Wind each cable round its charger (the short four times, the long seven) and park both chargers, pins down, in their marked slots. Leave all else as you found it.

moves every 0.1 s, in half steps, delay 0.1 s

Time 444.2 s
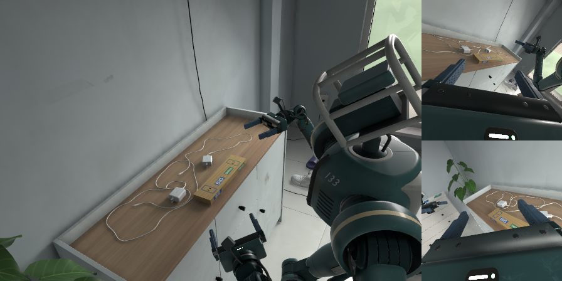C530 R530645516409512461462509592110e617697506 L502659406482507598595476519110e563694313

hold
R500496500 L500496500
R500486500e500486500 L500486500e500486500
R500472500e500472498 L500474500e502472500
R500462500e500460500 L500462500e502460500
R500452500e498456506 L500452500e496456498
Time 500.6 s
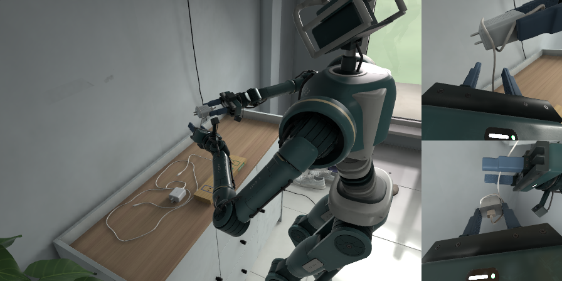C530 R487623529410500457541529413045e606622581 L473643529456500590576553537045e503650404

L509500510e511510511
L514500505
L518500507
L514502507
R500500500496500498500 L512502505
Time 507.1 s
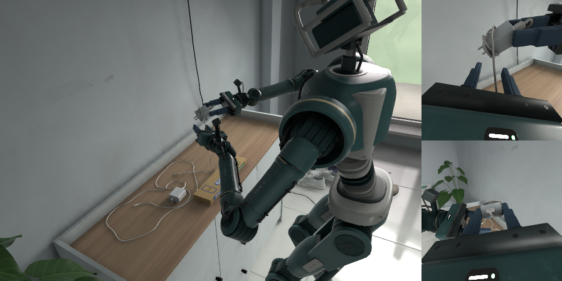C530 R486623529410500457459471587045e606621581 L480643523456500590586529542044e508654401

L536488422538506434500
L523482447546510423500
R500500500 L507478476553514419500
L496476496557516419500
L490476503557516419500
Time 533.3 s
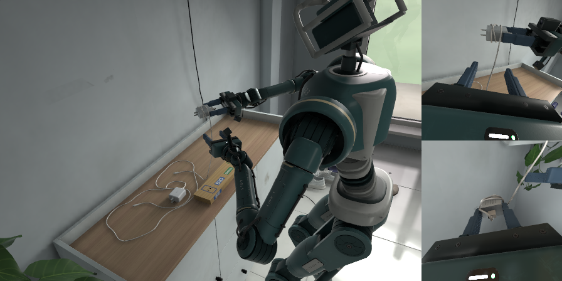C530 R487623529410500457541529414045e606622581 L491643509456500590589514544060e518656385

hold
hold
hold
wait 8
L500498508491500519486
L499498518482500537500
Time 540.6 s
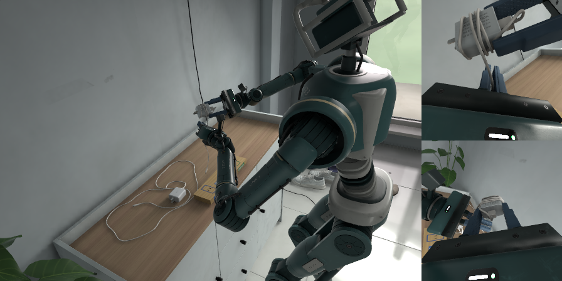C530 R486623529408502460467440573045e603611584 L479643533456500590575555537006e503651409

R500498500424496468500
R500498498449494481500
R502498498475496491500
hold
hold
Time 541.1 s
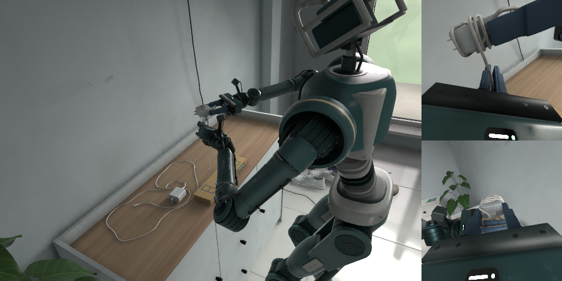C530 R487623529410500457457492590045e606621581 L479643533456500590575555537006e503651409

hold
hold
hold
hold
hold
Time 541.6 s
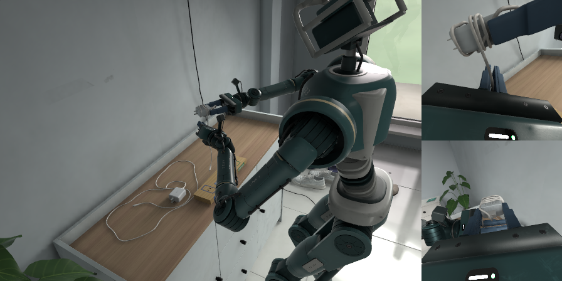C530 R487623529410500457457491590045e606621581 L479643533456500590575555537006e503651409

hold
hold
L500500500500500500524
hold
hold
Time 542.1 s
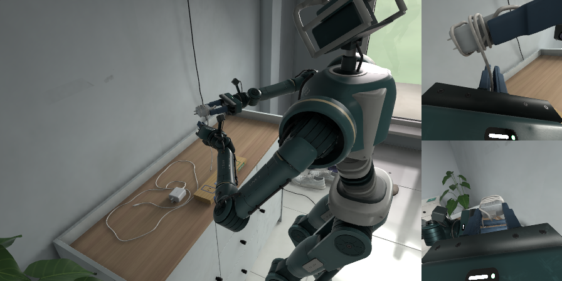C530 R487623529410500457457491590045e606621581 L479643533456500590575555537012e503651409

R500500500 L500500500
hold
hold
L500500500500500500514
L509498483505500490500
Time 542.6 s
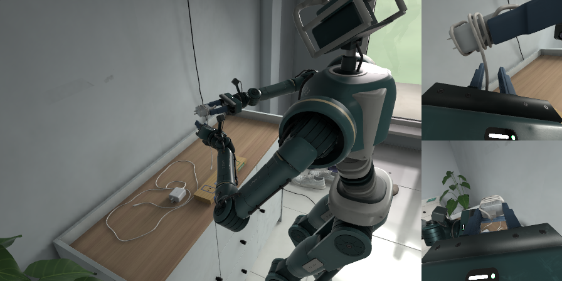C530 R487623529410500457457491590045e606621581 L479643533456500590575555537030e503651409

L520498459513500475500
L530496430520500459500
L539494410527500444500
L539490410534502432500
L528484424542504422500
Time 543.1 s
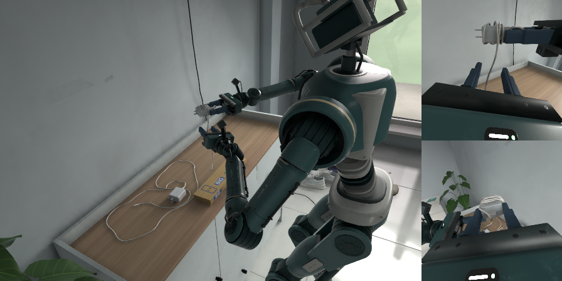C530 R487623529410500457457491590045e606621581 L486642517456500590588518543044e510655396

L509478453545504415500
L491474480547504411500e546524495
L482470495549506411500e537526516
L480470497551506409500
L480470497549506411500
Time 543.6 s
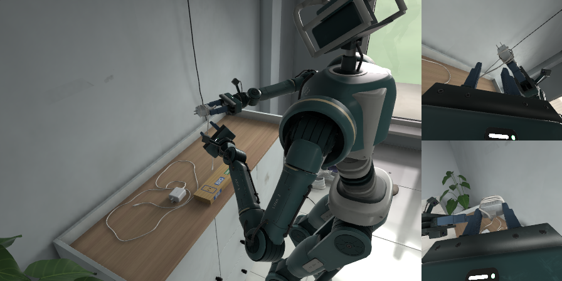C530 R487623529410500457457491590045e606621581 L486635509458496591568432528044e524660388

L480470499549506413500
L476474509542504424500
L473478524533502440500
L474484534520502465500
L478492537507502486500
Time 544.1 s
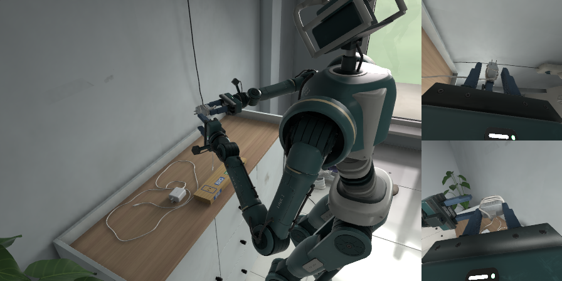C530 R487623529410500457457491590045e606621581 L480628512456491590506400493044e529666398

L487496525
L497498510
hold
hold
hold
hold
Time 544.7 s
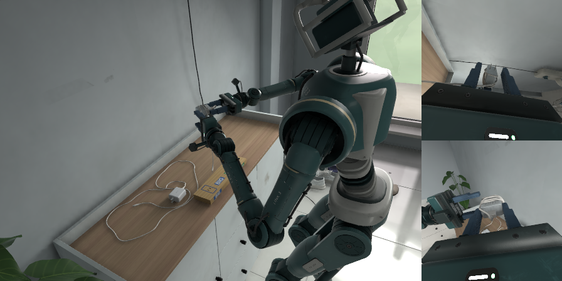C530 R487623529410500457457491590045e606621581 L478627517457491590503400492044e527666405

hold
hold
hold
hold
hold
hold
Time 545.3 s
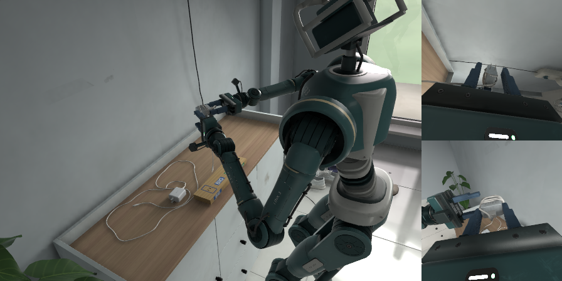C530 R487623529410500457457491590045e606621581 L478627517457491590504400492044e527666405

hold
hold
hold
hold
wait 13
L497496512498498502487
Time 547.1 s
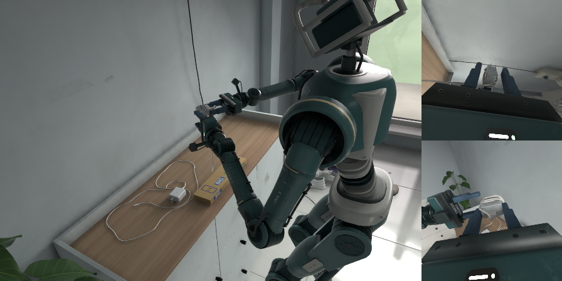C530 R487623529410500457457491590045e606621581 L478627517457491590504400492044e527666405

L491490527496498506500
L484488543496500506500
L479490549498500506500e481492551
L484492541
L489496527
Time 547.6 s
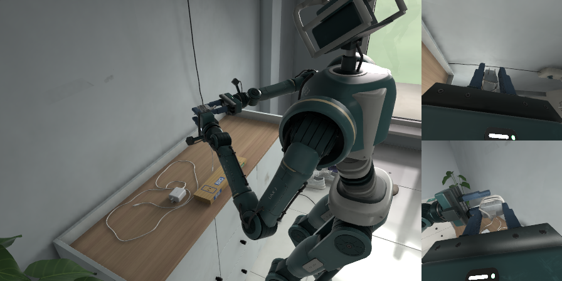C530 R487623529410500457457491590045e606621581 L475625525457491590508401494031e523665413

L495498510
hold
hold
hold
hold
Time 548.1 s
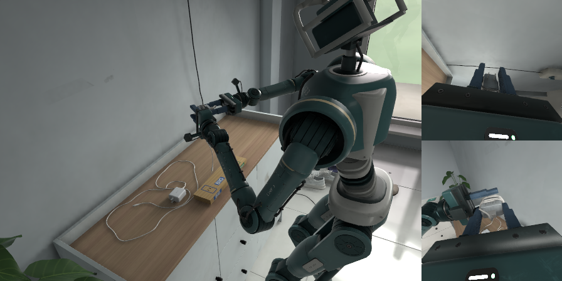C530 R487623529410500457457491590045e606621581 L474625528456491590509401494031e522664417

hold
hold
hold
hold
hold
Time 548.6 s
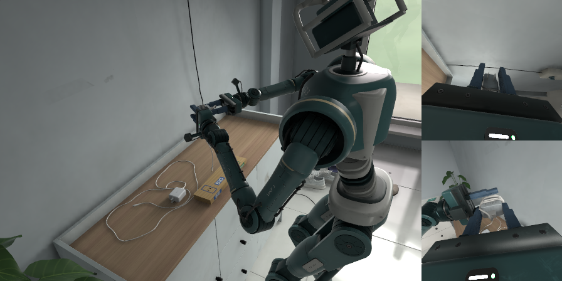C530 R487623529410500457457491590045e606621581 L474625528456491590509401494031e522664417

hold
hold
hold
hold
hold
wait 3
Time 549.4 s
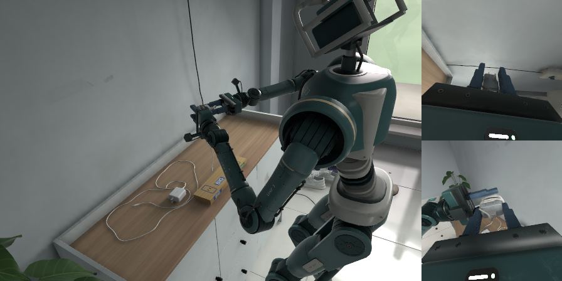C530 R487623529410500457457491590045e606621581 L474625528456491590509401494031e522664417

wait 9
L502500502
L506500504
L510502503
L510500503
L508502506
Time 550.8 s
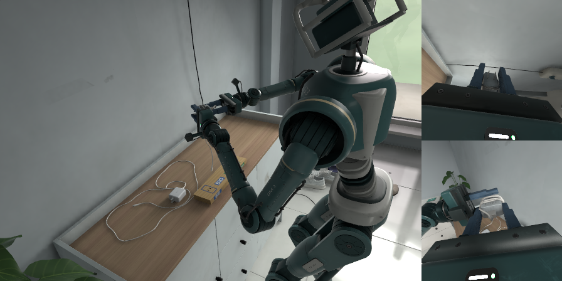C530 R487623529410500457457491590045e606621581 L475625529457491590509401494031e523665417

L508502506
L508502504
L508500504
hold
hold
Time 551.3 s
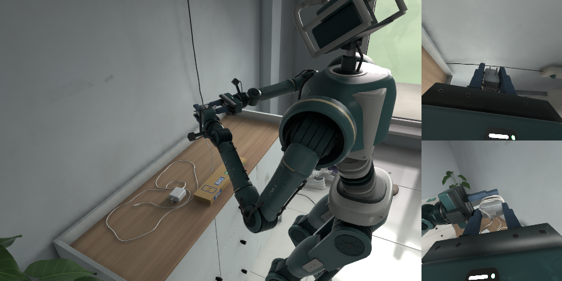C530 R487623529410500457457491590045e606621581 L477625530457491590509401494031e525665419

hold
hold
hold
hold
L500500500
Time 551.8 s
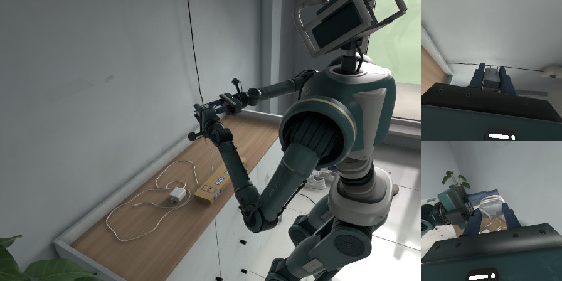C530 R487623529410500457457491590045e606621581 L477625530457491590509401494031e525665419

hold
hold
hold
hold
hold
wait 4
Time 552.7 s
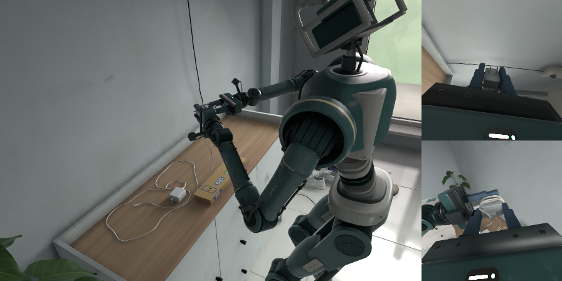C530 R487623529410500457457491590045e606621581 L477625530457491590509401494031e525665419

hold
hold
hold
hold
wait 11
Le483492491
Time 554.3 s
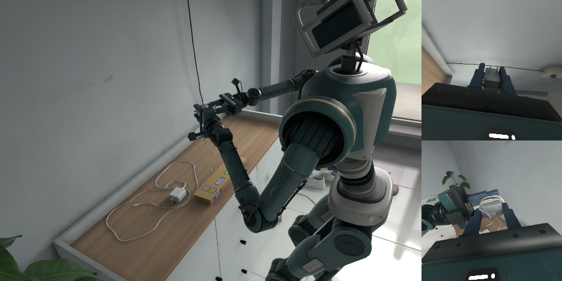C530 R487623529410500457457491590045e606621581 L477625530457491590509401494031e525665419

L502500502e465484480
Le457480476
L502500502e457478478
L502498502e459476480
L502498500498502500497e459472480
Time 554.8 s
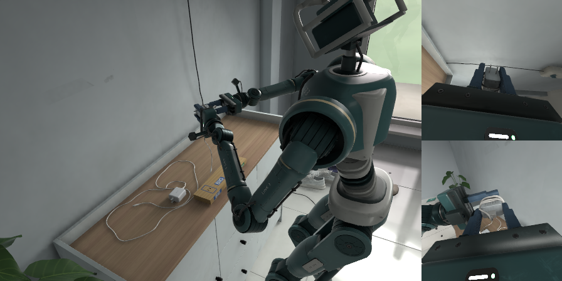C530 R487623529410500457457491590045e606621581 L477625530456491589509401494031e515660413

L501500482e470478466
L499502454e489488447
L516506425e512500421
L537512406500500502500e532504402
L562532424491500515500e547508413
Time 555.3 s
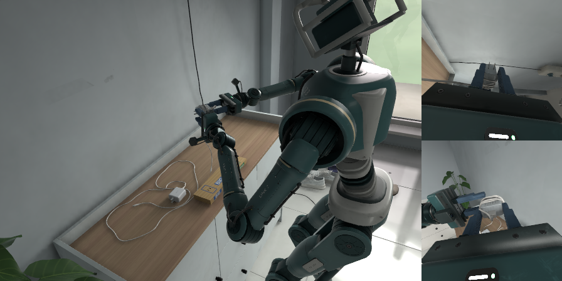C530 R487623529410500457457491590045e606621581 L479626518456491590509401495028e512657402

L578554462480500529500e553514443
L582572501472500540503
L580582528471502546500
R511500513 L580586540469502548500
R526500531500500498500 L580584542467500546500
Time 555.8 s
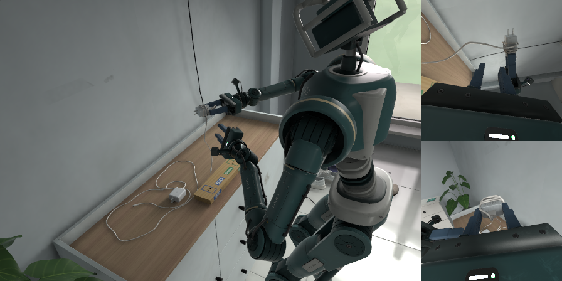C530 R487623529410500457457491590045e606621581 L500643514460497591540410515031e525662390

R543500550 L581584543467500546500
R554502561502500496500 L578586542467502546500
R560506569504498496500 L578588542467502548500
R562506571502498496500 L580586542467502548500
R564510568502498494500 L580586542467502546500
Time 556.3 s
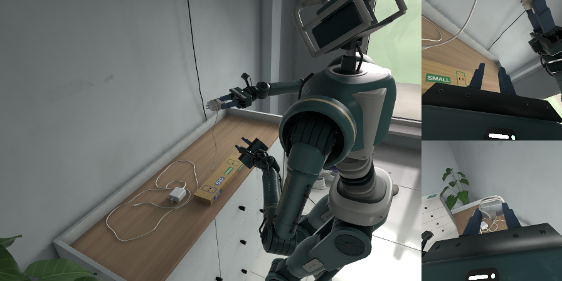C530 R502624547410505456456491589045e626626580 L524668526460508591577449539031e538669402

R564510566504498492500 L580586542467502546500e509508558
R562514567504498492500 L574578538468502542500e480500567
R562520569504496492500 L564568532472502538500e480496569
R562526565506496492500e547492489 L550554525478502529500e491496559
R562532563505496490500e543502484 L537540520483502521500e500498542
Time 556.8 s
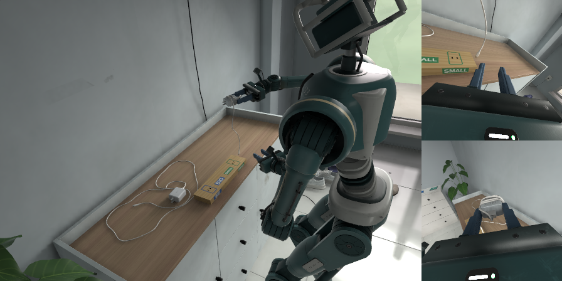C530 R518628563412512454453491588045e639622579 L542686535457516589589490545031e538670415

R559546557505496488500e535498488 L521524511491500511500e505500524
R555558549507494486500
R542576526513490477500
R520590495516488471500
R503594476522484467500 L500500500
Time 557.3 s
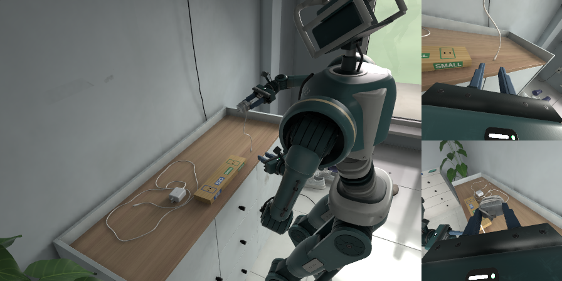C530 R532644574419530450446492584045e647620577 L545690537455517588589500545031e538670421

R494586466526480462500
R490566461530480460500
R488546457532482460500
R483532453534482462500
R479526449536482464500
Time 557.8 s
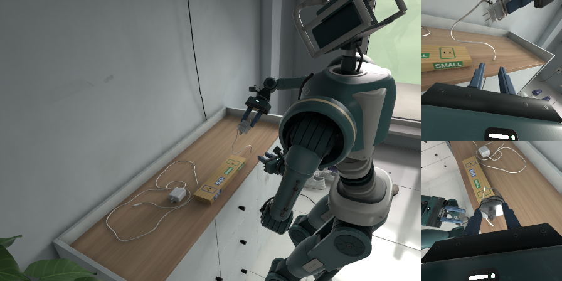C530 R529662564445568452430494571045e636622580 L545690537455517588589499545031e538670421

R475526445536484464500
R473526443538484464500
R467528444538486466500
R461530440538488470500
R458532438538490472500
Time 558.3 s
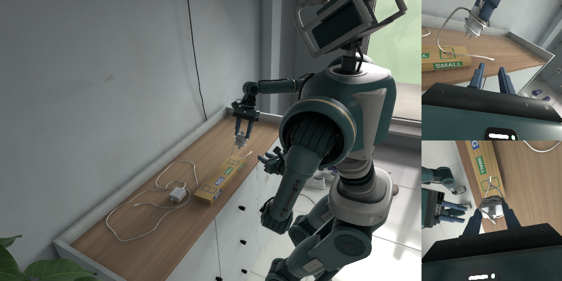C530 R521670548479594475419498558045e609626580 L546690537455517588589499545031e538670421

R456532438536490472500
R461524448529494478500
R468516462519496487500
R483508481508498494500e463494480
R494504492502500498500
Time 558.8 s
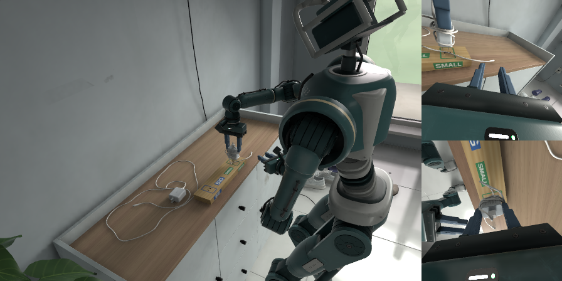C530 R511677535500600500415500552045e578627568 L545690537455517588589499545031e538670421

hold
hold
hold
hold
hold
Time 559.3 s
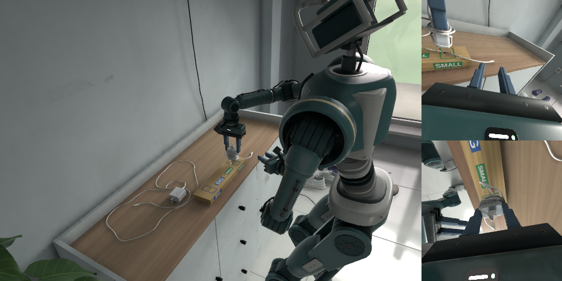C530 R511677535500600500415500553045e578627568 L546690537455517588589499545031e538670421

hold
hold
hold
hold
hold
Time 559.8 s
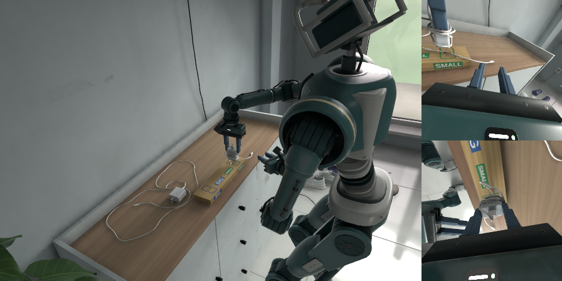C530 R511677535500600500415500553045e578627568 L545690537455517588589499545031e538670421

hold
hold
hold
hold
hold
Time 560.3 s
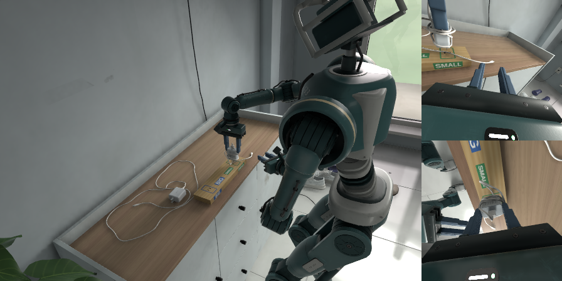C530 R511677535500600500415500553045e578627568 L545690537455517588589499545031e538670421

L485498489500498496497
L467496476501494490500
R500498500 L448492467501490484497
L438488461501486480500
L434486460503486480497
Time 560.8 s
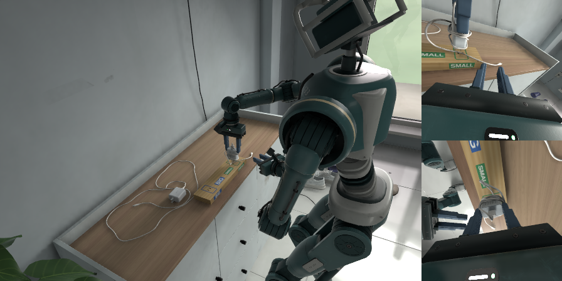C530 R511677535500600500415500553045e578627568 L537689531452521585586491550025e535669416

L433486458503486480500
L433486458503486478500
L434488460503486478500
L432490466501486480500
L431494478501486482500
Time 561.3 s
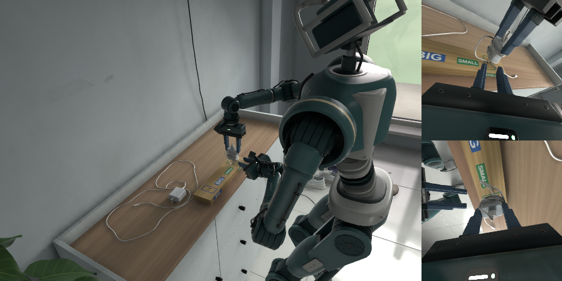C530 R511677535500600500415500553045e578627568 L517686519446531578574472562022e528666403

L442504503501490488497
L457514526
L472514532
L481510523
hold
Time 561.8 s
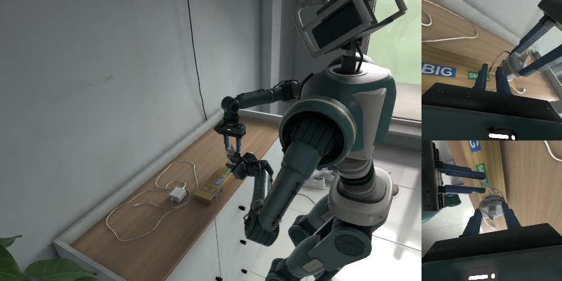C530 R511677535500600500415500553045e578627568 L507688523444534576569468565019e524665407

L498502504500500498500
hold
L500500500500500500497
hold
L502500498500500500497
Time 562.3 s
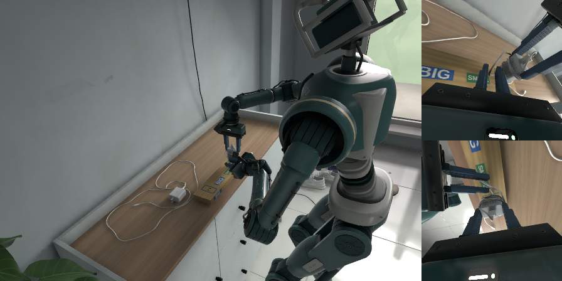C530 R511677535500600500415500553045e578627568 L506688524445534576569467565016e524665408

hold
L500500500500500500497
hold
L500500500500500500497
L500500500
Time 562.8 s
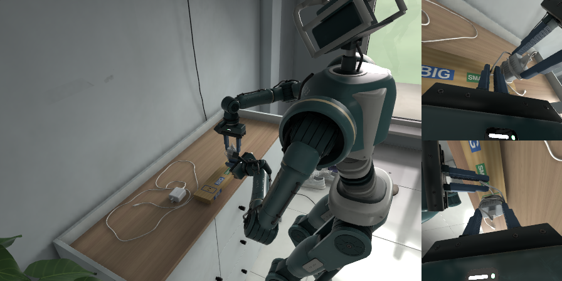C530 R511677535500600500415500553045e578627568 L506688524445534576569467565006e524665408

L500500500500500500497
hold
hold
hold
hold
L500500500500500500507
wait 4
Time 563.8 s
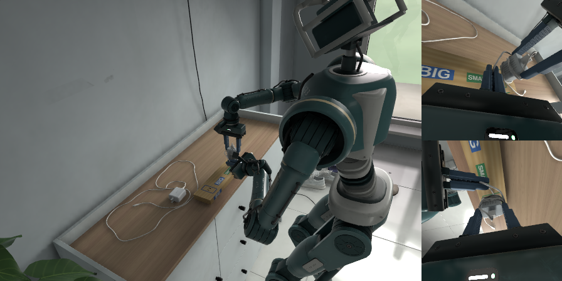C530 R511677535500600500415500553045e578627568 L506688524445534576569467565003e524665408

hold
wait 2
L508498498494500494500
L520496497487500487500
L530494494483502481500
L536492492479502477500
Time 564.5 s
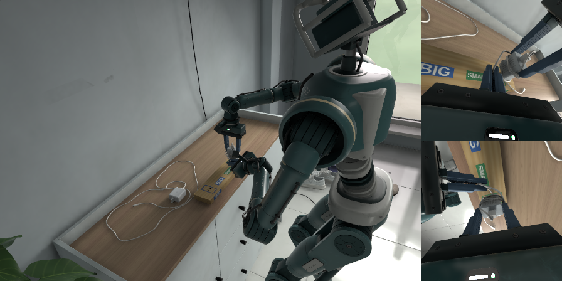C530 R511677535500600500415500553045e578627568 L508688524446540574567467566003e523665409

L536492492479502477500
L532494494481500479500
L524496495485500485500
L518496497489502489500
L510498497
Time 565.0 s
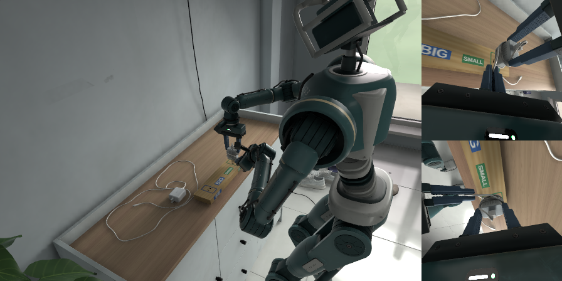C530 R511677535500600500415500553045e578627568 L516686522456562566562467572003e521664413

hold
hold
hold
hold
hold
